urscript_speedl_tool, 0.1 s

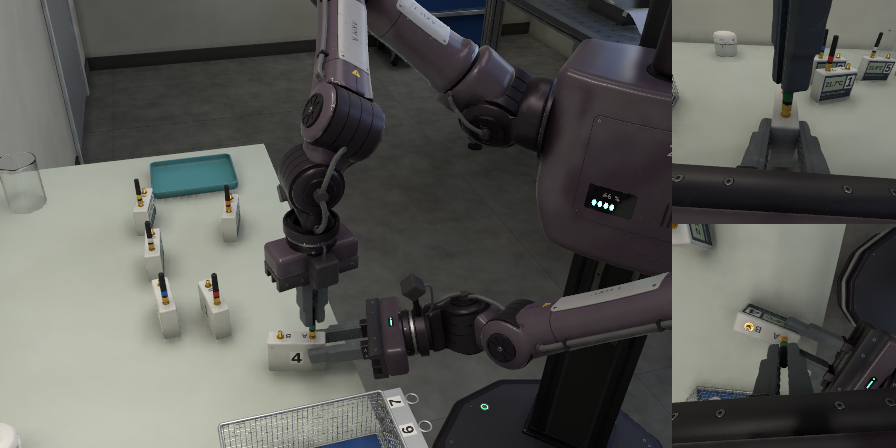R -26 595 666, 0 100 -1, 88 1 47, 7. L -19 654 666, -98 20 -1, -1 0 100, 24. Camera 692, 1 56 83, 100 -1 0

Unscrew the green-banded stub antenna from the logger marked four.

speedl(in_tool([0.002, -0.002, 0.000, 0.00, 0.04, -2.27]), a=5) # right
rq_move(254) # right
speedl(in_tool([0.000, 0.000, 0.000, 0.00, 0.00, 0.00]), a=5) # left
rq_move(255) # left
